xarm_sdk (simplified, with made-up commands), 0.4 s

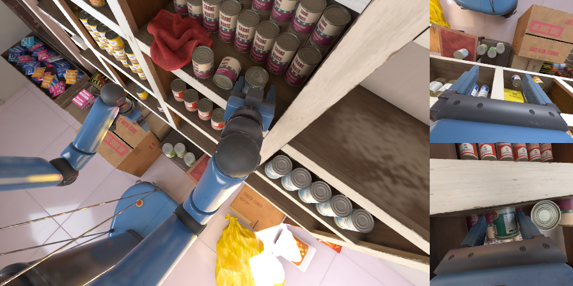R 661 -166 1276, 85 31 -42, -34 94 0, 66. L 453 216 894, 0 0 -100, 0 100 0, 94. Camera 382 -252 1698, 24 17 -95, 62 -79 1
right.set_servo_cartesian([661.0, -166.2, 1276.3, 179.9, 64.9, -159.9])
right.set_gripper_position(597)
left.set_servo_cartesian([453.0, 215.9, 894.0, -180.0, 0.0, 180.0])
left.set_gripper_position(850)

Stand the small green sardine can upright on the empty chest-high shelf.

right.set_servo_cartesian([660.0, -167.0, 1276.5, 179.9, 65.0, -160.0])
right.set_gripper_position(389)
left.set_servo_cartesian([452.6, 215.6, 894.4, -180.0, 0.1, 180.0])
